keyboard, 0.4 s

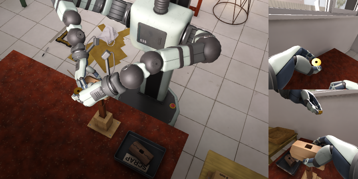R -114 752 516, 66 66 -35, -45 -2 -89, 50, tips 12 8 104, 18 71 105, 3 71 105, -11 71 102. L -151 643 414, -58 67 47, 63 0 78, 14, tips 13 -20 104, 13 -54 105, 5 -38 53, -8 -35 47. Base. Camera 1087, 4 83 56, 100 -5 0

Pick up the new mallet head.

R> d5 f14 s3 x15 L> x14
